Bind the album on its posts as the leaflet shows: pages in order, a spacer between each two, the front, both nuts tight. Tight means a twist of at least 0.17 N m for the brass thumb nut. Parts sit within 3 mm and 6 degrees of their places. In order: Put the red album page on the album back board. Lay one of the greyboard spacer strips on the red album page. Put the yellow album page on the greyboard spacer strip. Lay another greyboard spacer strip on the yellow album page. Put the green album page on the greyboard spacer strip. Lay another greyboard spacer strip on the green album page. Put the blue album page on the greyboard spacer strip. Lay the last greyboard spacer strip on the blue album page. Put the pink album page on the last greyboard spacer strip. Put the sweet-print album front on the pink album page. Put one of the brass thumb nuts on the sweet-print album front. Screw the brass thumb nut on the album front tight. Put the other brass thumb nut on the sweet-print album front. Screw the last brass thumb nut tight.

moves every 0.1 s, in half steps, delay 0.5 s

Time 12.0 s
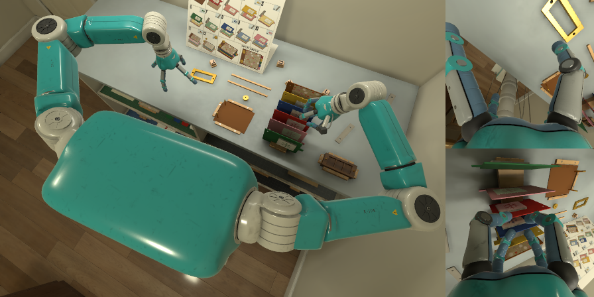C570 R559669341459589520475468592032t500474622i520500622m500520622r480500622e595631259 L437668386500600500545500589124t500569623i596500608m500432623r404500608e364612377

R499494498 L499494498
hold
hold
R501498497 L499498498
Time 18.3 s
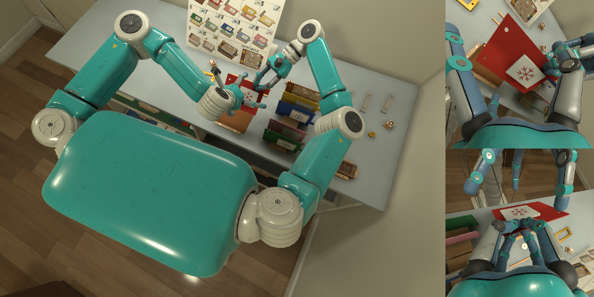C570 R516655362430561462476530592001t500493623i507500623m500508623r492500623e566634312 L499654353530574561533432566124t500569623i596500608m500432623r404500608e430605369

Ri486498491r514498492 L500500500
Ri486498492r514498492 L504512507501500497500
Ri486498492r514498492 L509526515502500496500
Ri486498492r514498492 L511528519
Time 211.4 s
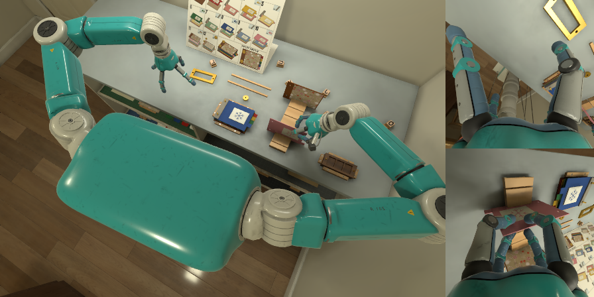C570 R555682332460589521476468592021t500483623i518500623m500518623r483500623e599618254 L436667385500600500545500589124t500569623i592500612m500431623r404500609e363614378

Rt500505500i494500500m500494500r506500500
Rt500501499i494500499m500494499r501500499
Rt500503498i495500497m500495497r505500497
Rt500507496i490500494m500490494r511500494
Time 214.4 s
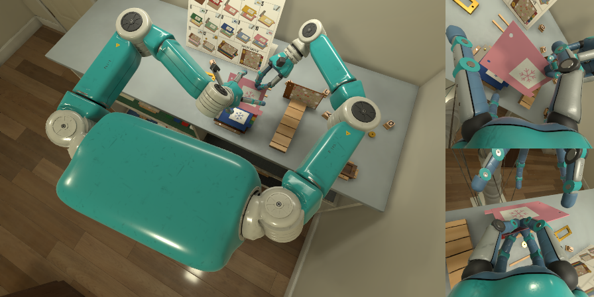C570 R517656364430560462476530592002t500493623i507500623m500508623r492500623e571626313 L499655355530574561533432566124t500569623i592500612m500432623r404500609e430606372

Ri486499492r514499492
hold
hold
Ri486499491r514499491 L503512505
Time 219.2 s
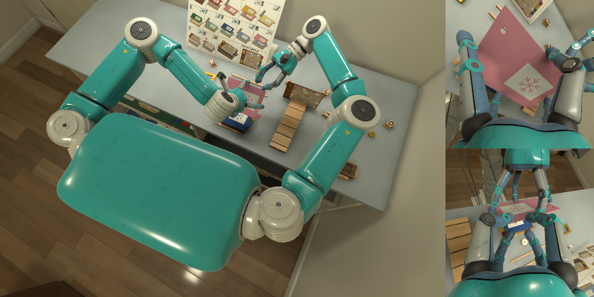C570 R521653365430561463476529593031t500478623i522500623m500522623r478500623e570624314 L501667357530575559534434567101t500558623i586500617m500443623r420500620e431614372

R621538500552500474500 L489554516459500517500
R609542500548500476500 L493548509474500511500
R591550500541502478500 L497532502
R562550498529502485500 L499516498498500501500
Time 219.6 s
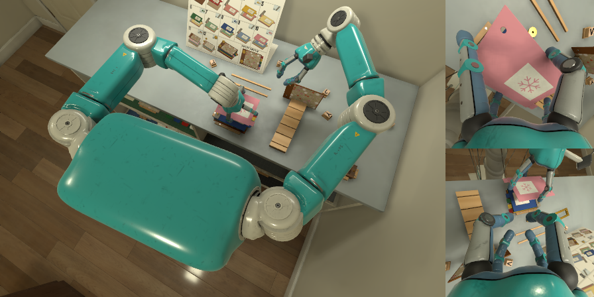C570 R541654369438575478479511597032t500477623i523500623m500523623r477500623e576619309 L497679357515595529542468585101t500559623i586500617m500444623r420500620e425622376

R530540499515500494500
R506526499e503506493
R499510498
hold
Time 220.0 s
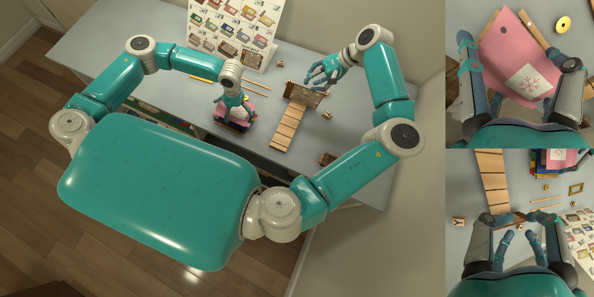C570 R569664371455588512477475594032t500477623i523500623m500523623r477500623e589622290 L494691360502600498544501590101t500559623i586500617m500444623r420500620e422632376

hold
hold
hold
hold
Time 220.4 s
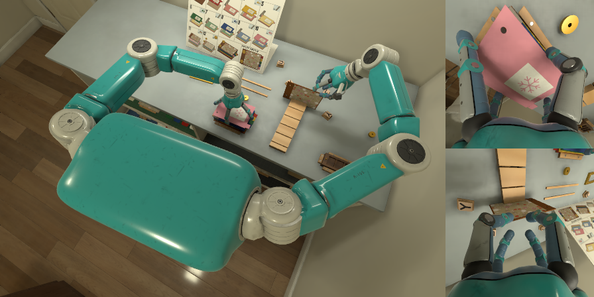C570 R575672371459589521476468591032t500477623i523500623m500523623r477500623e591624288 L494692360502600498544501590101t500559623i586500617m500444623r420500620e423633376

hold
hold
L499502503
L500506504501500502500
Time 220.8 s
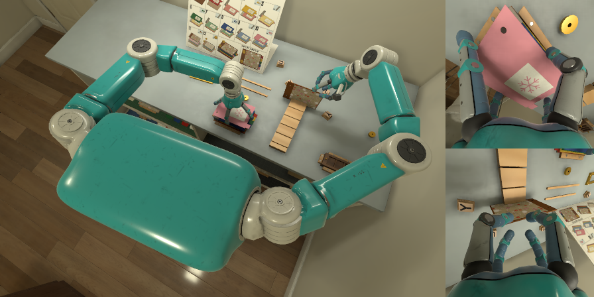C570 R575672371459589521476468592032t500477623i523500623m500523623r477500623e591624287 L494692360502600498544501590101t500559623i586500617m500444623r420500620e423633376

hold
hold
hold
hold
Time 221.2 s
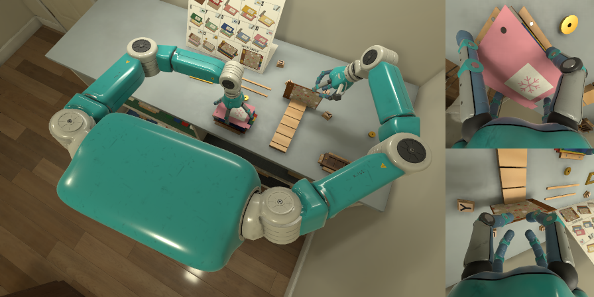C570 R575672371459589521476468592032t500477623i523500623m500523623r477500623e591624288 L494692360502600498544501590101t500559623i586500617m500444623r420500620e423633376

hold
hold
hold
hold
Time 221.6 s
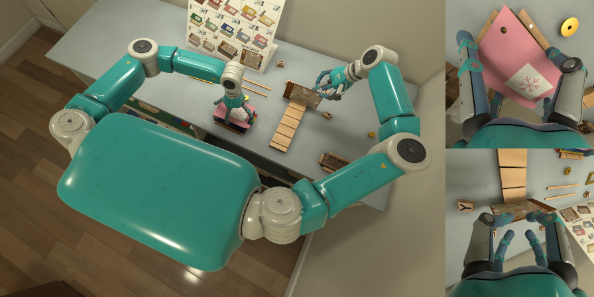C570 R575672371459589521476468592032t500477623i523500623m500523623r477500623e591624288 L495694360501600498544501590101t500559623i586500617m500444623r420500620e423633376

L499498498497502499500
hold
L499500498
L501500497
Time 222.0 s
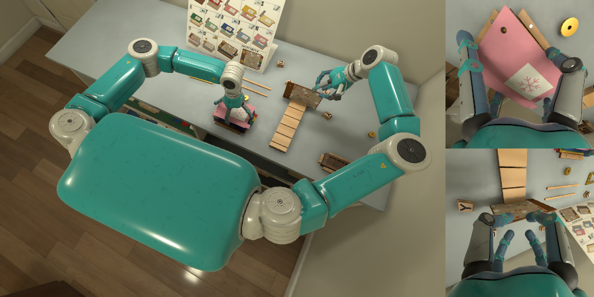C570 R575672371459589521476468592032t500477623i523500623m500523623r477500623e591624288 L495693360501600498544501590101t500559623i586500617m500444623r420500620e423633376

L501502497
L499502498
L499502498
L499502498
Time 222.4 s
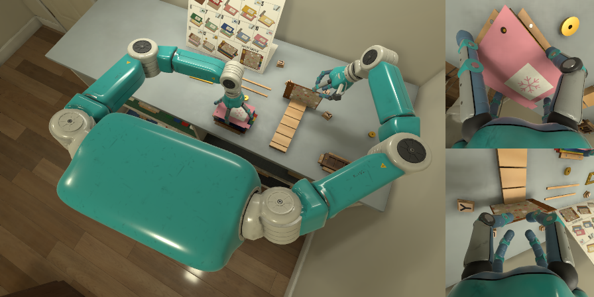C570 R575672371459589521476468592032t500477623i523500623m500523623r477500623e591624288 L495694360501600497545502589101t500559623i586500617m500444623r420500620e423633376

L499502498
L499504498
L499506498
L499506498
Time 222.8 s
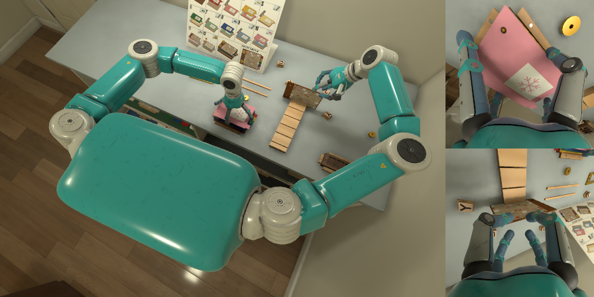C570 R575672371459589521476468592032t500477623i523500623m500523623r477500623e591624288 L495694360501600497545502589101t500559623i586500617m500444623r420500620e423634376

L499508498
L499506498
hold
hold
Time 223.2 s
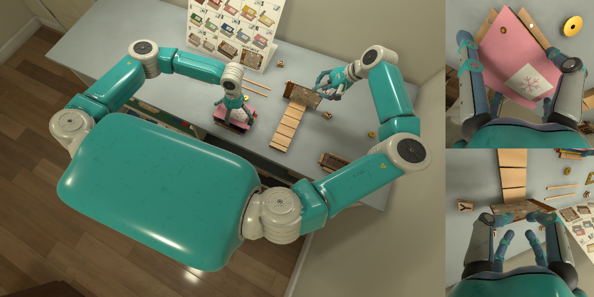C570 R575672371459589521476468592032t500477623i523500623m500523623r477500623e591624288 L495696360501600497545502589101t500559623i586500617m500444623r420500620e423634376

Lt500495501m500508501
Lt500498500i501500500m500503500
Lt500501500m500499500
Lt500502500m500498500
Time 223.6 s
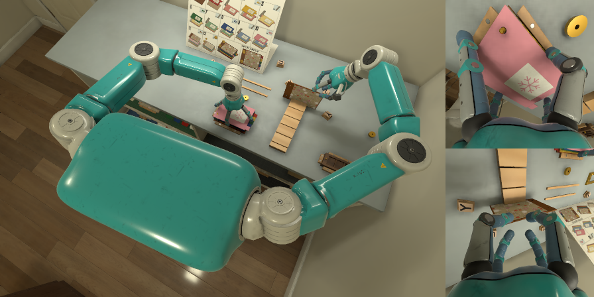C570 R575672371459589521476468592032t500477623i523500623m500523623r477500623e591624288 L495698360501600497545502589101t500559623i586500617m500444623r420500620e423636375

Lt500503500m500497500
Lt500504500m500496500
Lt500505500i505500497m500493500r492500495
Li507500495r488500492
Li508500494r487500491
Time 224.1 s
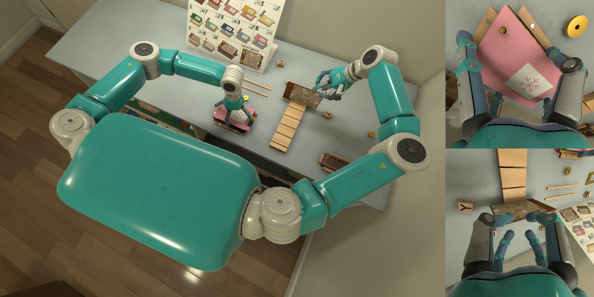C570 R575672371459589521476468592032t500477623i523500623m500523623r477500623e591624288 L495698360501600497545502589103t500560623i586500617m500443623r420500620e423636375

Lr491500493
L499496498i504500497
L499482498r497500498
L496464500
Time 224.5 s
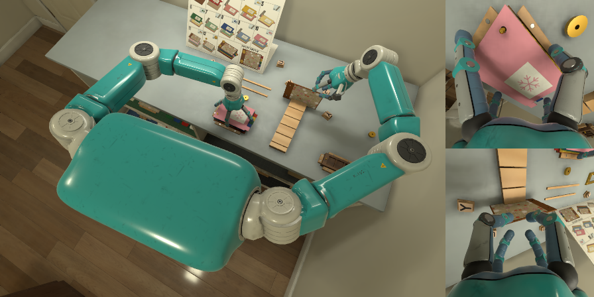C570 R575672371459589521476468592032t500477623i523500623m500523623r477500623e591624288 L495698360501600497545502589115t500565623i588500615m500437623r417500618e423636375

L482442506r499500499
L464430514t500502500m500497500
L432436531501500502500r499500499
L404450545t500502500
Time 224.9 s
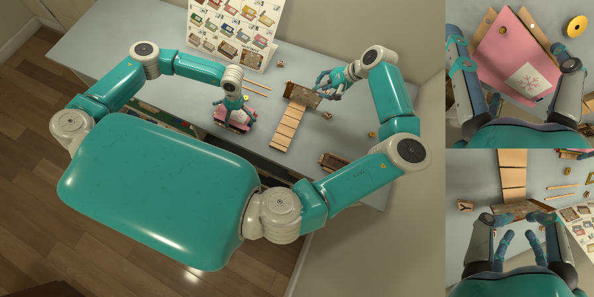C570 R575672371459589521476468592032t500477623i523500623m500523623r477500623e591624288 L495697360501600497545502589118t500566623i595500610m500435623r406500610e423635376

L391458551503500501500
L390460549
L390460549
L388462550501500502500
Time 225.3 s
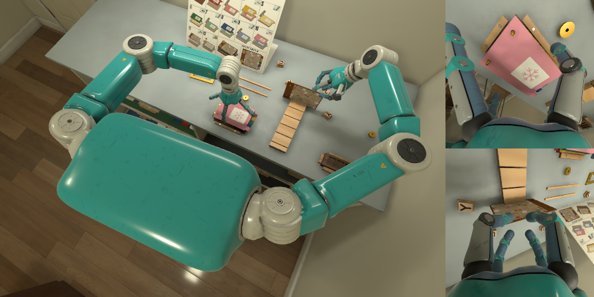C570 R575672371459589521476468592032t500477623i523500623m500523623r477500623e591624288 L489685363501600497545502589121t500567623i596500609m500433623r405500609e415628380

L390462549
L393462547501500502500
L416468538
L441476526501500502500
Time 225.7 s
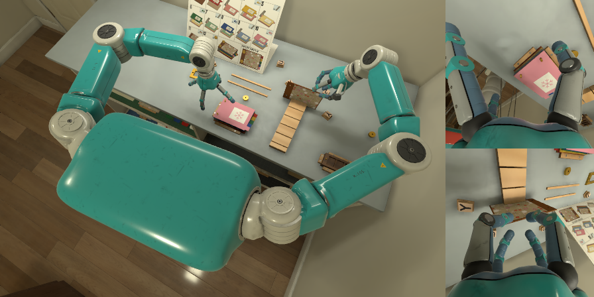C570 R575672371459589521476468592032t500477623i523500623m500523623r477500623e591624288 L466677374501600499545501589124t500569623i596500609m500431623r403500608e390622384

L470488513
L490494503
hold
hold
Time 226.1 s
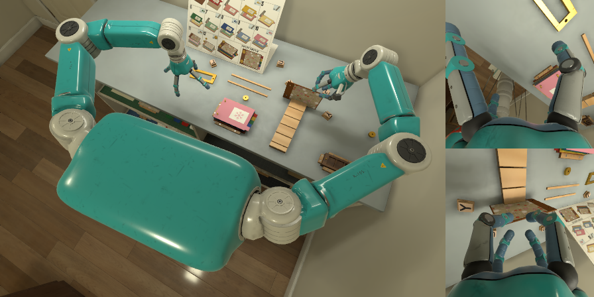C570 R575672371459589521476468592032t500477623i523500623m500523623r477500623e591624288 L443669385501600500545500589124t500569623i596500609m500431623r403500608e369617380

hold
R499510505499500498500
R497522511
R498528508
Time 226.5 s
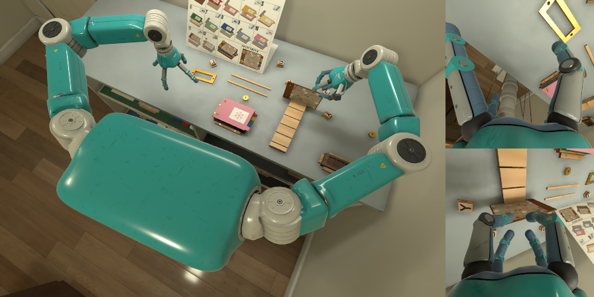C570 R575672371459589521476468592032t500477623i523500623m500523623r477500623e591624288 L438667387500600500545500589124t500569623i596500609m500431623r403500608e365616379

R498526501
R501524497502500499500
R499522498
R499512498
hold
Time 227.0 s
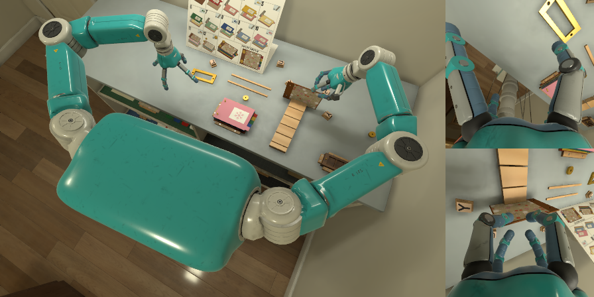C570 R575676373459589520476468592032t500477623i523500623m500523623r477500623e590626290 L438667387500600500545500589124t500569623i596500609m500431623r403500608e365616379

hold
Rt500504500i496500500m500497500r503500500
Ri495500500m500496500r504500500
Rt500504500r504500500
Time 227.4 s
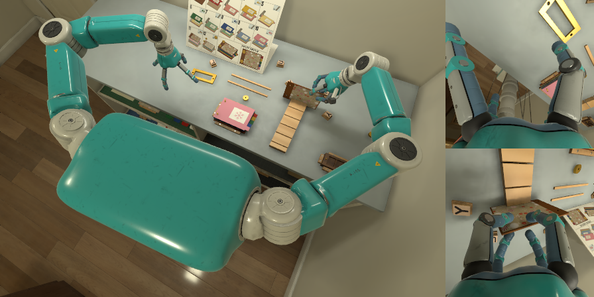C570 R575681373460589521476468592032t500477623i523500623m500523623r477500623e590628290 L438667387500600500545500589124t500569623i596500609m500431623r403500608e365616379

Rt500504500i495500500m500496500r504500500
Rt500504500i495500500m500496500r504500500
Rt500504500i495500500m500496500r504500500
Rt500504500i495500500m500496500r504500500
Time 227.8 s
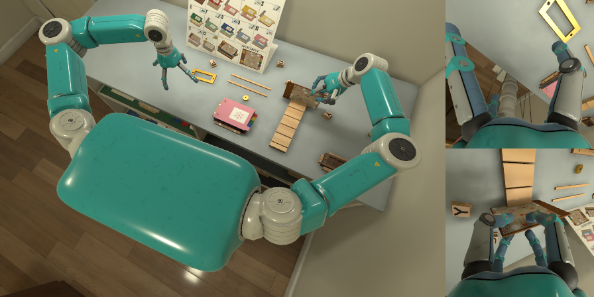C570 R575681373460589521476468592027t500480623i520500623m500521623r479500623e590628289 L438667387500600500545500589124t500569623i596500609m500431623r403500608e365616379

Rt500504500i495500500m500496500r505500500
Rt500504500i495500500m500496500r505500500
Rt500504500i495500500m500496500r505500500
Rt500504500i494500500m500496500r505500500
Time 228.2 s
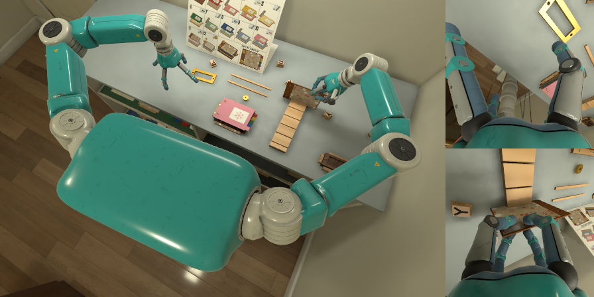C570 R575681372460589521476468592020t500484623i516500623m500517623r483500623e590628289 L438667387500600500545500589124t500569623i596500609m500431623r403500608e365616379

Rt500505500i494500500m500495500r505500500
Rt500501499i497500498m500498499r502500498
Rt500504497i492500494m500493496r508500495
Rt500508495i486500491m500488493r513500492
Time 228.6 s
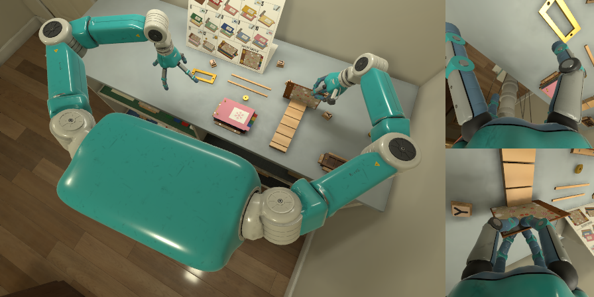C570 R575681372460589521476468592010t500489623i510500623m500513623r488500623e590628289 L438667387500600500545500589124t500569623i596500609m500431623r403500608e365616379

Rt500510494i484500490m500486491r515500491
Rt500509495i485500491m500487492r514500492
hold
Rm500488493
hold
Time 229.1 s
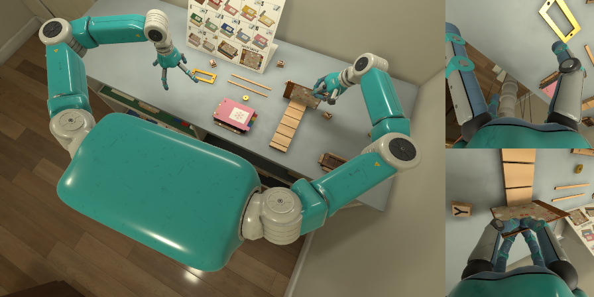C570 R575681373460589521476468592004t500492622i507500623m500509622r491500622e590628289 L438667387500600500545500589124t500569623i596500609m500431623r403500608e365616379

hold
R499482498 Lt500502500m500498500
R497466499
R492444502
R483428507 L502496496502500499500
R462420518 L520490483509500495500
R438420530498500501500 L543482470517500493500
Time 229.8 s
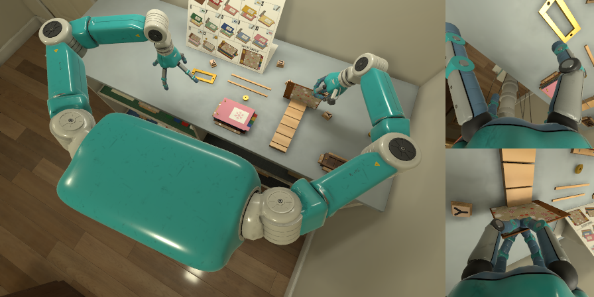C570 R575681372460589521476468592003t500492622i507500623m500509622r491500622e590628289 L438667387500600500545500589124t500569623i596500609m500431623r403500608e365616379

R417428528491500505500e473464544 L567476456525500487500
R405438519485500509500 L586470445532500483500
R400460496471500515500 L590468440534500482500
R396480478458500523500 L592468436534500482500
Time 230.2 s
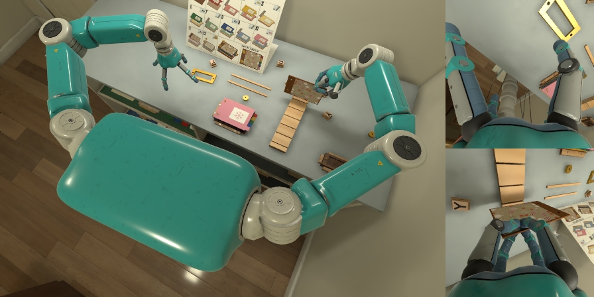C570 R574671373460589521476468592003t500492622i507500623m500509622r491500622e590624290 L438667387500600500545500589126t500571623i596500609m500429623r403500608e366616379

R398494465451500527500 L593468438534500482500
R399502460448500526500 L592468439534500482500e621474493
R402504456446498527500 L592470439534500482500e624470482
R405504457449498528500r512499493 L593472440534500482500
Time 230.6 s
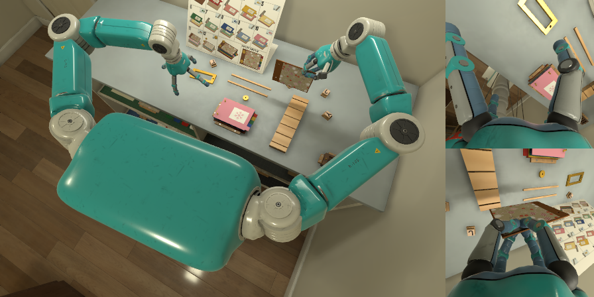C570 R557657379457589515477473593003t500492622i507500623m500509622r491500622e584617299 L451663379509598517544480588126t500571623i596500609m500429623r403500608e375614382

R424504466459500522500 L596486450529500485500
R448502475473500514500e485516514 L598498461522500489500
R473500486486500508500 L581508475513500495500
L556512488505500497500
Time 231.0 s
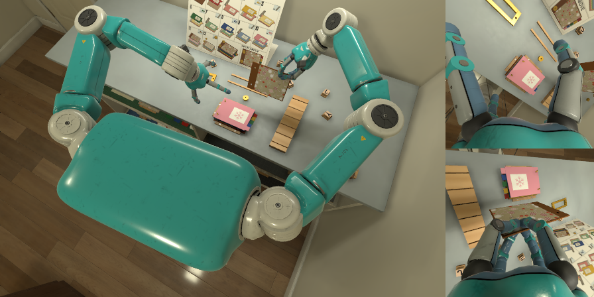C570 R532655371440578482479507598003t500492622i507500623m500509622r491500622e575621310 L474655365522587544539450578126t500571623i596500609m500429623r403500608e405608381

L527508495
hold
R499496498
hold
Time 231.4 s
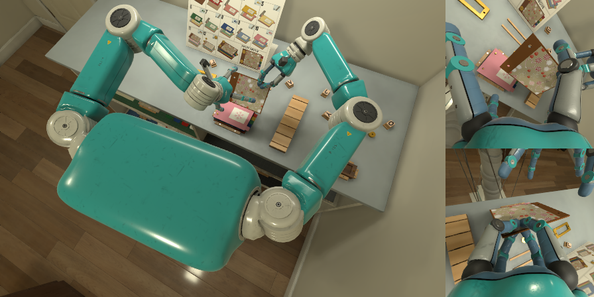C570 R518656364430562464476528593003t500492622i507500623m500509622r491500622e572625313 L493653357529575559534434567126t500571623i596500609m500429623r403500608e424606375

hold
hold
Ri485499491m501488494r512499494
hold
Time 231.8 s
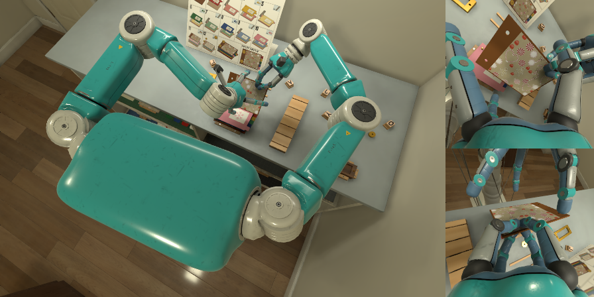C570 R517656364429560463476530592003t500492622i507500623m500509622r491500622e571626313 L500655355530574561533432566126t500571623i596500609m500429623r403500608e431608372

hold
L503514505502502496500
L509528511505502492500
Rt500509495i485499491m501488493r512499493 L509530515503502493500
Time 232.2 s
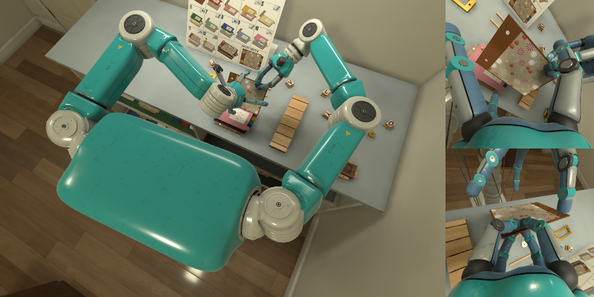C570 R517656364429560463476529593003t500492622i507500623m500509622r491500622e571625313 L500655355530574560533432566126t500571623i596500609m500429623r403500608e431608372

L510524517502502496500
Ri485499491m501488493r512499493 L509522515
Ri485499491m501488493r512499493 L507516512
Ri485499491m501488493r512499494 L504508507
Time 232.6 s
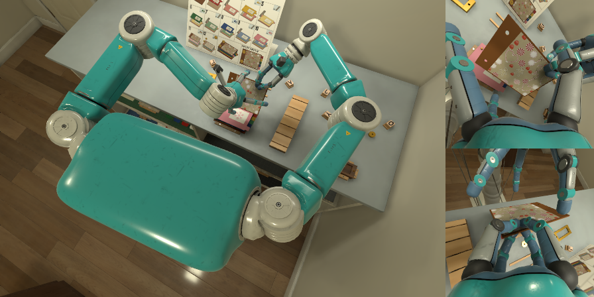C570 R517656364429560463476529593003t500492622i507500623m500509622r491500623e571625313 L501657356532572561532431565126t500571623i596500609m500429623r403500608e431610373

Ri485499491m501488493r512499494
Ri485499491m501488493r512499494
Ri485499491m501488493r512499493 Lt500495500m500505500
Ri485499491m501488493r512499493 Lt500494500
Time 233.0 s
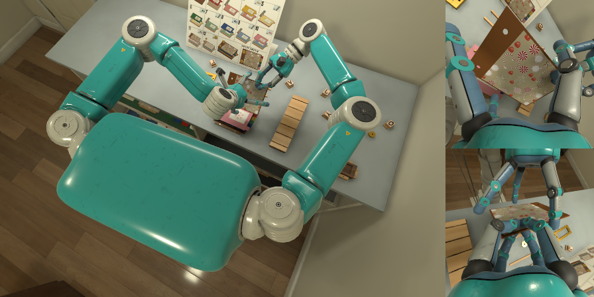C570 R517656364429560463476529593003t500492622i507500623m500509622r491500622e571625313 L503663360534571562531429564126t500571623i596500609m500429623r403500608e430613373

Ri485499491m501488493r512499493 Lt500495500m500505500
Ri485499491m501488493r512499493 Lt500497500m500505500
Ri485499491m501488493r512498493 Lt500497500m500505500
Ri485498491m501488493r512498493 Lm500505500
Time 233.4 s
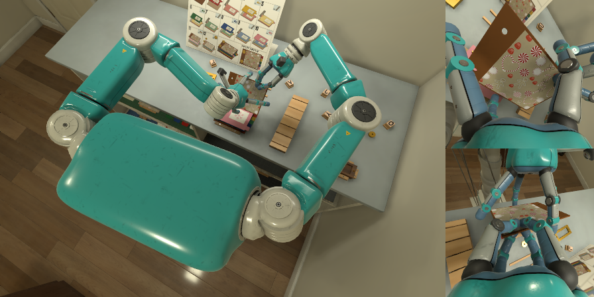C570 R517656364429560463476529593003t500492622i507500623m500509622r491500623e571625313 L504664361534571562531429564126t500571623i596500609m500430623r403500608e430614373

Ri485498491m501488493r512498493 Lt500497500m500505500
Ri485498491m501488493r512498493 Lt500497500m500505500
Ri485498491m501488493r512498493 Lt500497500m500501500
Ri485498491m501488493r512498493 Lt500499501m500504501r501500501
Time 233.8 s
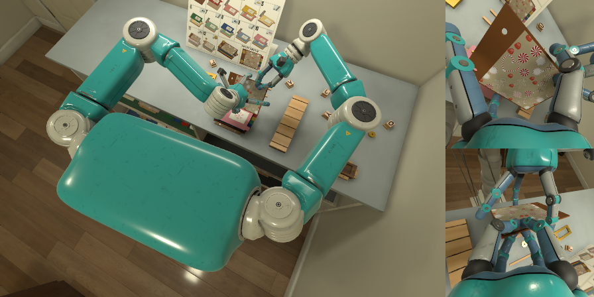C570 R517656364429560463476529593003t500492622i507500623m500509622r491500623e571625313 L504664361534571562531429564115t500565623i596500609m500436623r403500608e430614373

Ri485498491m501488493r512498494 Lt500495501i497500503m500510501r504500504
Ri485498491m501488493r512498494 Li495500504m500511501r505500504
Ri485498491m501488493r512498494 Lt500493501i495500504m500511501r505500504
Ri485498491m501488493r512498493 Li495500504r505500504
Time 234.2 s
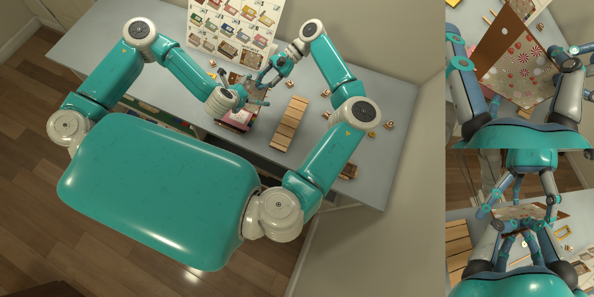C570 R517656364429560463476529593003t500492622i507500623m500509622r491500623e571625313 L504664361534571562531429564107t500561623i596500609m500441623r403500608e430613373

Ri485498491m501488493r512498493 Li495500504r505500504
Ri485498491m501488493r512498493 Li495500504r505500504
Ri485498491m502488493r512498493 Li495500503r506500504
Rt500507496i488499493m501491495r509499495 Li498500501r503500502
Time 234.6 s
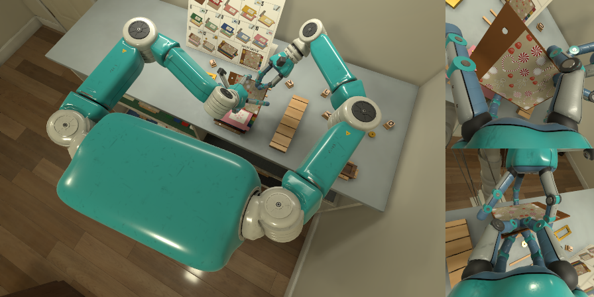C570 R517656364429560463476529593003t500492622i507500623m500509622r491500623e571625313 L504664361534571562531429564105t500561624i594500611m500442623r406500611e430613373

Rt500502499i496499498m500497499r503499499
Rt500499500i501500500m500501500r499500500 Li497500502r502500501
Rt500498500i502500500m500502500r498500500
Rt500497500i503500500m500503500r497500500
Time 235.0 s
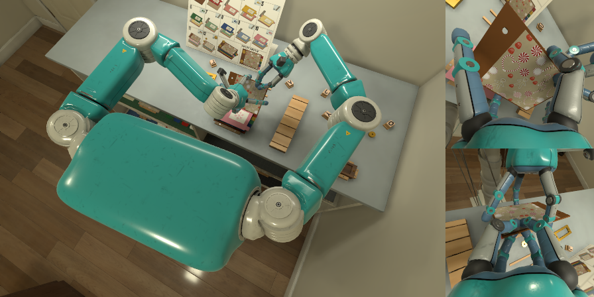C570 R517656364429560463476529593003t500492622i507500623m500509622r491500623e571625313 L504664361534571562531429564105t500561624i588500615m500443623r412500615e430613373

Rt500496500i504500500m500504500r496500500 Lr502500501
Rt500492500i509500500m500508500r492500500
Rt500494500i507500500r494500500
Rm500503500r496500500 Lr503500501
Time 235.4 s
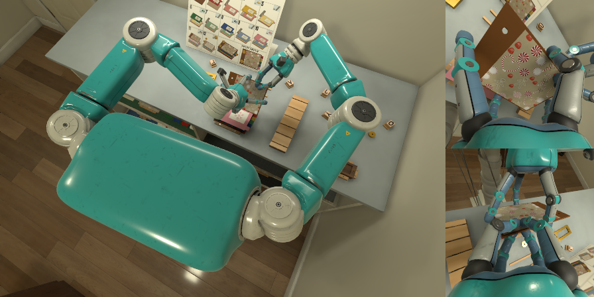C570 R517656364429560463476529593006t500491623i509500623m500511623r490500623e571625313 L504664361534571562531429564105t500561624i584500618m500442623r416500618e430613373

hold
R502496499t500495500i505500500m500504500r496500500 L498500497
R512486505t500487500i513500500m500512500r487500500 L494510485
R524476514502498499500t500485500i515500500m500515500r485500500 L487526475497500502500
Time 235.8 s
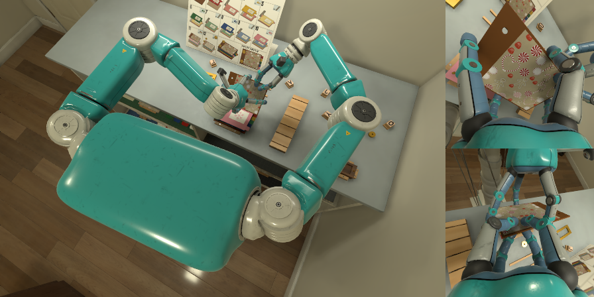C570 R517656364429560463476529593015t500486623i513500623m500514623r486500623e571625313 L504664361534571562531429564105t500561624i582500619m500442623r417500618e430613373

R531476528510484497500 L480542475482500508500
R530486538520468495500r494500500 L476554484465500519500
R508512537531450493500 L476552503454500525500
R486538531540438493500 L482542513448500526500
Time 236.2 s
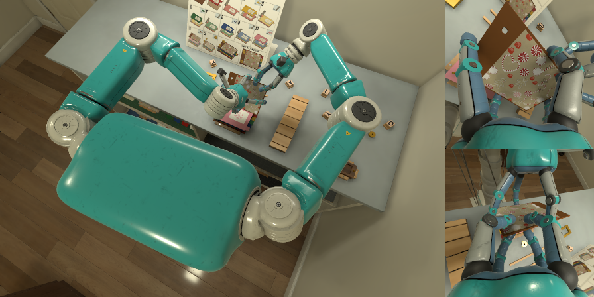C570 R518655364429560463476529592026t500480623i519500623m500519623r481500623e571625313 L503664361534571562531429564104t500561624i582500619m500443623r418500618e430614373

R475550529543432493500 L484538516446498527500
R472552528543430491500 L485540518446500527500
R474550527543432491500 L487548517456500524500
R477550528544432492500e471496510 L491552512466500518500
